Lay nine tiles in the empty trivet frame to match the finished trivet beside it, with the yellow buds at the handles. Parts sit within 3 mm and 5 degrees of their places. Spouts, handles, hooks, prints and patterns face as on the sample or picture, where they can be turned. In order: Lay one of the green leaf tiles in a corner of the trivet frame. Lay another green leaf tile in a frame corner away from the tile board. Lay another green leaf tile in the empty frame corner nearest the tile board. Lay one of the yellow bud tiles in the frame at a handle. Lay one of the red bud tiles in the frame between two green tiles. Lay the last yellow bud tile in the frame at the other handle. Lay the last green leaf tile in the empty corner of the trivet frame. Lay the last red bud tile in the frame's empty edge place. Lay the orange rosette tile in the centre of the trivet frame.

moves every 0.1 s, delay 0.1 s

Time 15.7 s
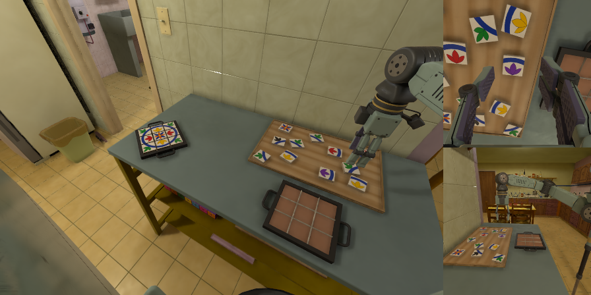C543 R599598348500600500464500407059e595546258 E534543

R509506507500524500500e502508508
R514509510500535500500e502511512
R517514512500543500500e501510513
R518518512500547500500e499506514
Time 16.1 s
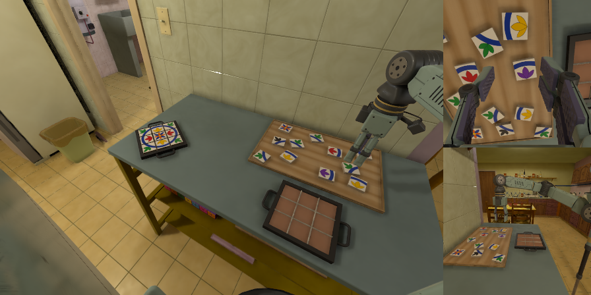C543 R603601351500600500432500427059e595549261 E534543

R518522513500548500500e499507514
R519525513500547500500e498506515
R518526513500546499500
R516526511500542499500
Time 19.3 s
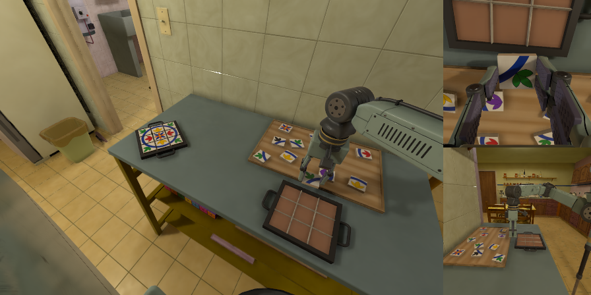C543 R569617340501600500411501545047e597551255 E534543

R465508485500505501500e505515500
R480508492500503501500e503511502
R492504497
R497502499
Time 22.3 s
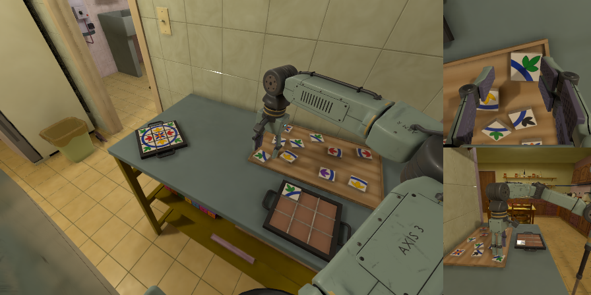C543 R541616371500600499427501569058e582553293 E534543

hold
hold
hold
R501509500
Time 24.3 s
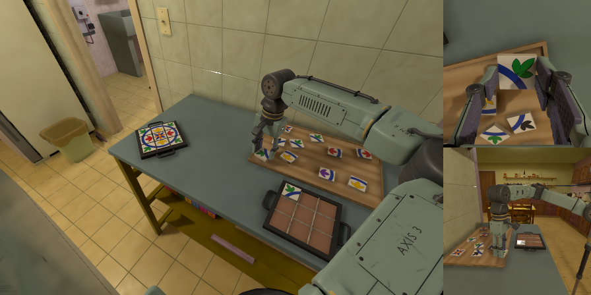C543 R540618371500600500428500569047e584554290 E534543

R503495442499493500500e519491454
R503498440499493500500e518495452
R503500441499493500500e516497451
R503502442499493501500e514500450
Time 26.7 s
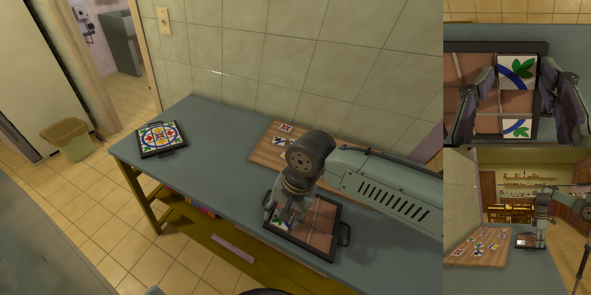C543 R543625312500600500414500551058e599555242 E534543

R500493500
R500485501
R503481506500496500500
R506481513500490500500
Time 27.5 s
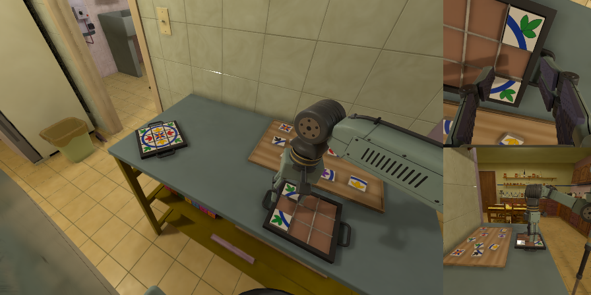C543 R549615327499600500401499516058e599555249 E534543

R526499563500453500500e495516547
R527500564501453499500e491514548
R528501564502452499500e488513547
R527501563502453499500e485511546
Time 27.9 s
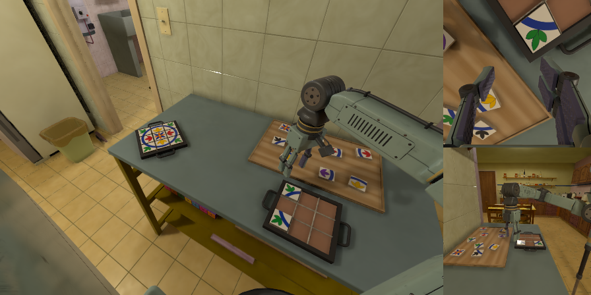C543 R559614349499600499409499460058e597562268 E534543

R527501563501453499500e481509546
R526503563501454499500e476507548
R526506561502455499500e472506549
R523507556502459499500
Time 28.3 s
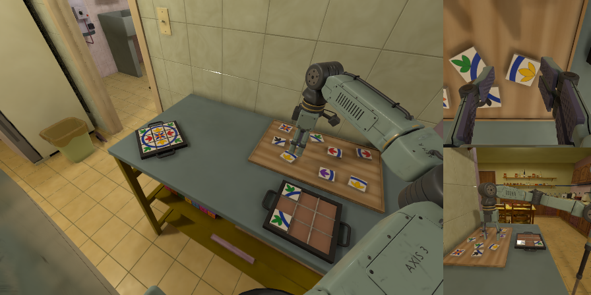C543 R570615375499600499453498412058e589566288 E534543

R518507540502470499500
R510506523502483499500
R505503510502493498500
hold
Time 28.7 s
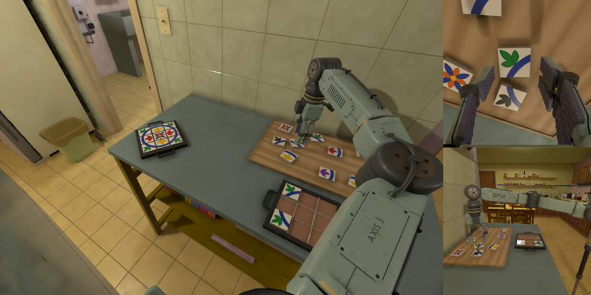C543 R577617392499600499496499400058e579568302 E534543

hold
R501500500500500500500
hold
hold
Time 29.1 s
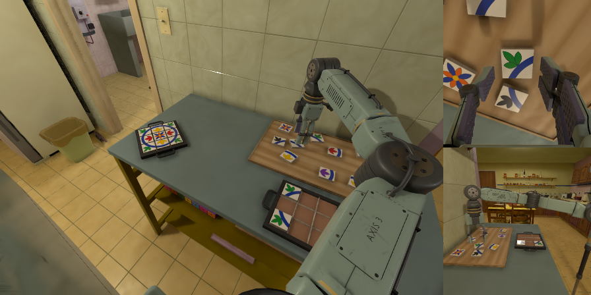C543 R577617393500600500497500400058e578568303 E534543

hold
R501500499
R501500498 B501501500
R502500497 B502503501
R503500496 B502504501
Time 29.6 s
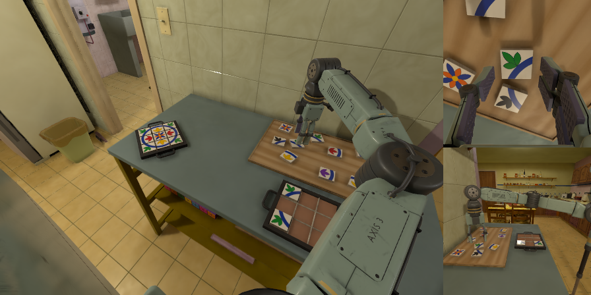C543 R577617392500600500497500400058e579568303 E534543

R504500494 B502505501
R504500492 B503505501
R505500492500501500500 B504506502
R506501491 B505507502
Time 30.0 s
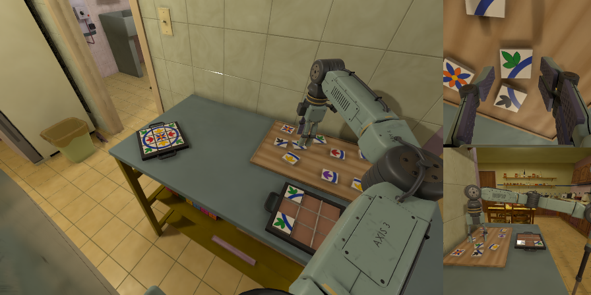C543 R579617389500600500497500400058e581568300 E534543

R507500490 B505508502
R507500488 B506509502
R508500487e509497488 B506510503
R509500487500501500500 B507511503
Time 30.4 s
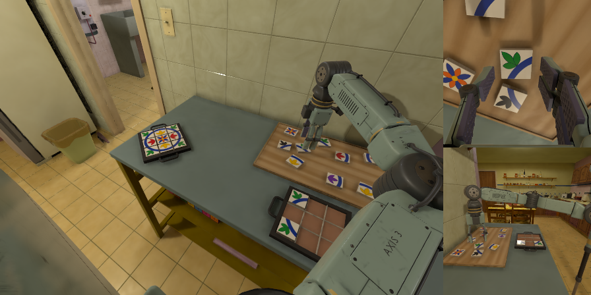C543 R582617385500600500496500400058e584569295 E534543

R510500486 B507512503
R510500485 B507512503
R510500483 B508513503
R510500483 B508513503
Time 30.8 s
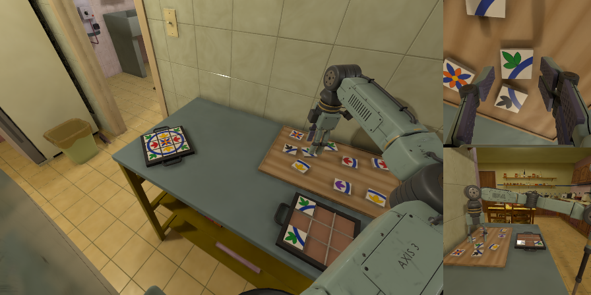C543 R586618379500600500495500400058e589568289 E534543

R511500482500501500500 B509514503
R511500482e509498484 B508514504
R512499481499501500500e508497483 B509515504
R512500481499501500500e508498482 B509515504
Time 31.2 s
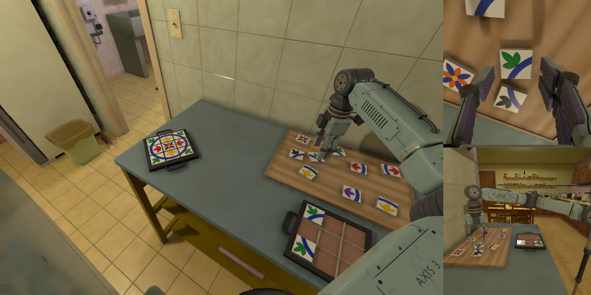C543 R590617372500600500494501400058e593569282 E534543

R511501481e508499482 B509515504
R512501480500501501500 B509515504
R512500480 B510515504
R512500480500501500500 B510515504
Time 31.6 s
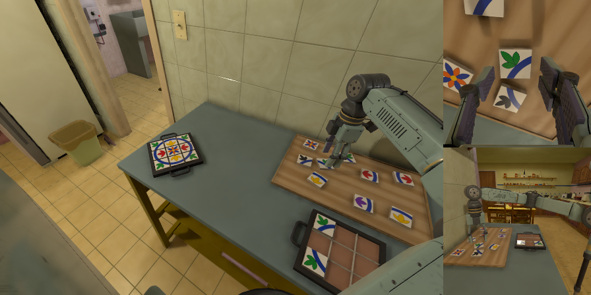C543 R595618363500600500493500400058e596568274 E534543

R512500480 B509515504
R511500480500501500500 B509516504
R511499480 B509515504
R512500481e504497481 B510515504
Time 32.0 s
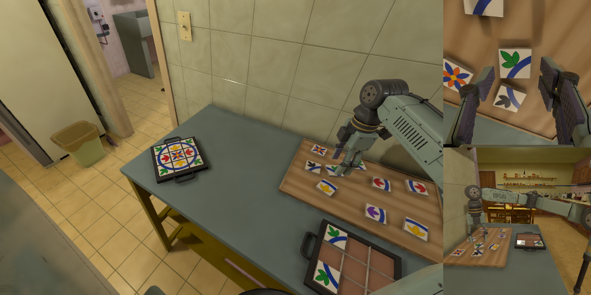C543 R600618355500600501492501400058e599569266 E534543

R511500481499501500500 B509515503
R511500481 B509515503
R509500482 B508514503
R510500482500501500500 B508513504
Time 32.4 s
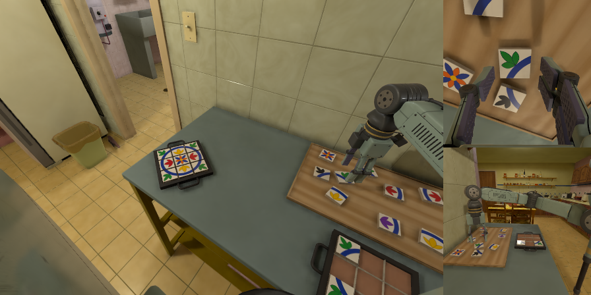C543 R605617348500600500491500400058e601568258 E534543

R510500483 B508512504
R509500485 B508512503
R509500485 B507512503
R508500486 B506511503
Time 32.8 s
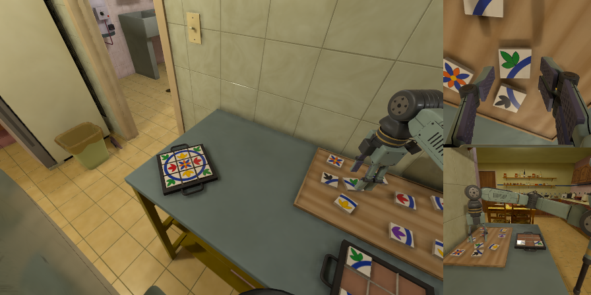C543 R608617341500600500490500401058e602569252 E534543

R506499487500501500500 B506510503
R506500488e501498490 B506509502
R506501489e500496488 B505508502
R506500490e500497490 B504507502
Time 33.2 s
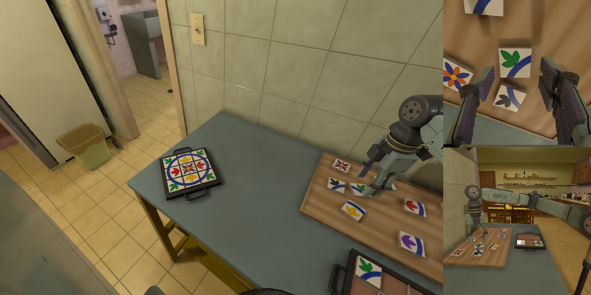C543 R611618336500600500489500401058e602570246 E534543

R505500491 B504506502
R504499493 B504506501
R503501495 B503505501
R502500496500501500500 B502504501
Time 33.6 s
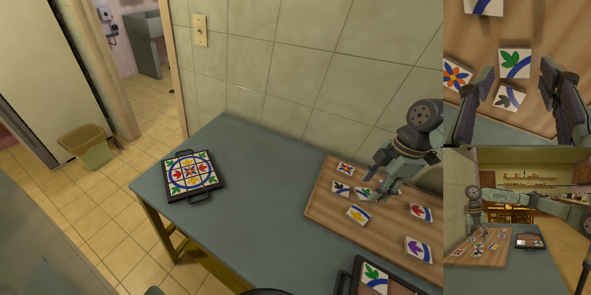C543 R613617332500600500489500401058e602569243 E534543

R502499496
B501501500
hold
hold
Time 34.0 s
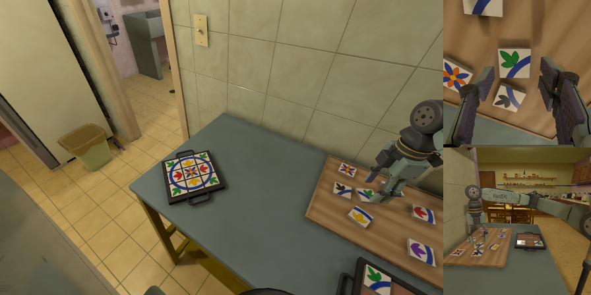C543 R614617331500600500488500401058e602569242 E534543

hold
hold
R501509501
R501517503
R501520502
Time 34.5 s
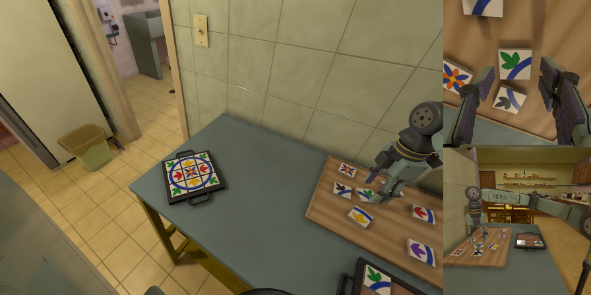C543 R614619331500600500488500401058e602570242 E534543

R500515501500500500479
R500509500
R500504500
hold
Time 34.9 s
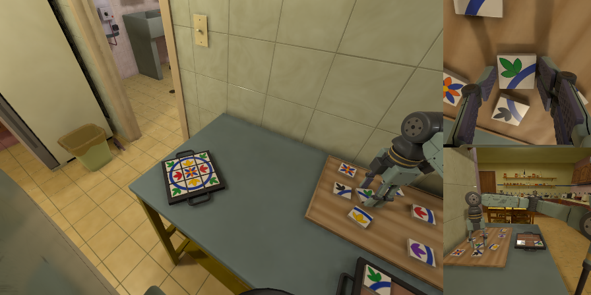C543 R614625332500600500488500401051e602574243 E534543

R500500500
hold
hold
hold
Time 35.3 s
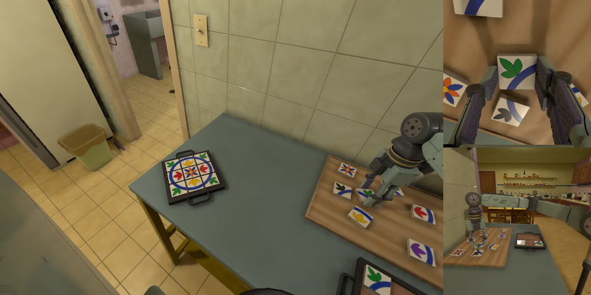C543 R614625332500600500488500401047e602574243 E534543

hold
E492507
E472524
E450543
E441550
E454540
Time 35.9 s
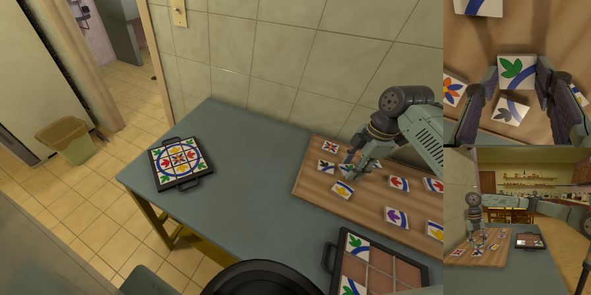C549 R601623345500600500500500400047e600572255 E528549

hold
hold
hold
hold
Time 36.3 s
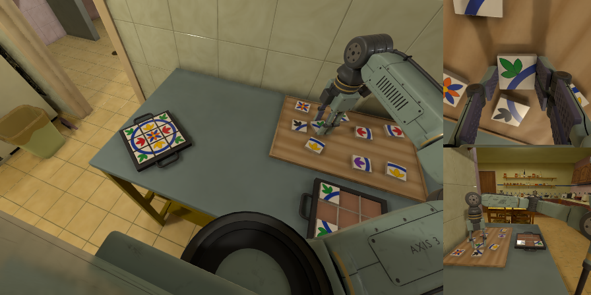C555 R586621358500600500512500401047e596569268 E521555

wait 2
R500493500
R500487499
R501482494500501500500e500487495
R503482486500503500500e502489486
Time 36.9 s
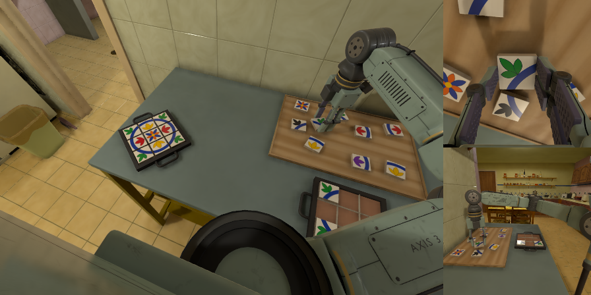C555 R586618358500600500512500401047e596568269 E520555

R506484469500507500500e505491470
R509489452500510500500e507497453
R512493440499512501500e506499440
R513496435499513501500e502501437
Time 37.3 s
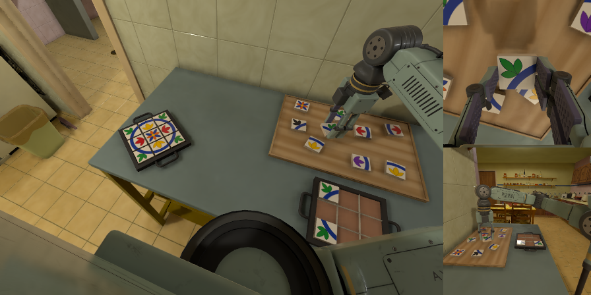C555 R588612344501600501502501400047e598565257 E520555

R513499433499514501500e497501434
R512500433499514500500e492502434
R512501433499513500500e488506436
R512503435499513501500e482498437
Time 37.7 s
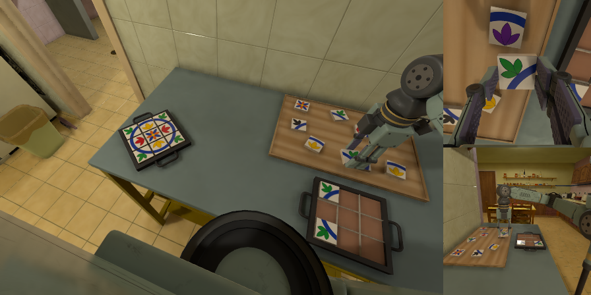C555 R594611317501600501483501402047e597565230 E520555

R512506437499513501500e476489438
R511508444499512500500e475492447
R507508460499508500500e481500463
R505507477500505500500e488503478
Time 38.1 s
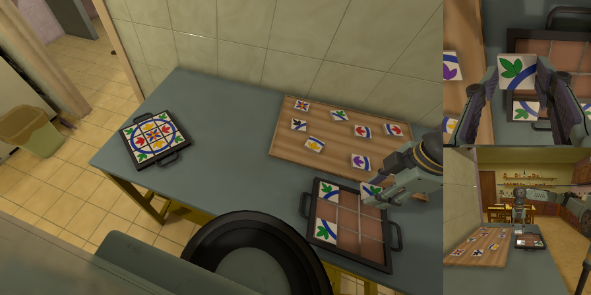C555 R598613295500600500467500406047e588564205 E520555

R502504490
hold
hold
hold
R501505500
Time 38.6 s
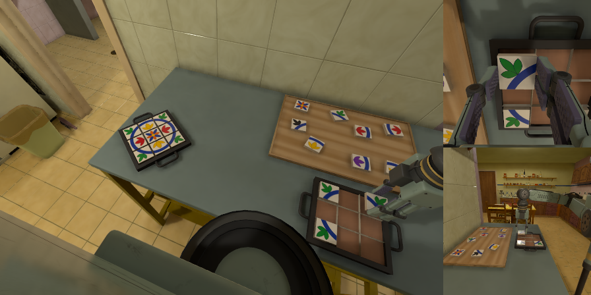C555 R599615288500600500463500407047e585565199 E520555

R501510500
R500512500
R500509500
R500506500
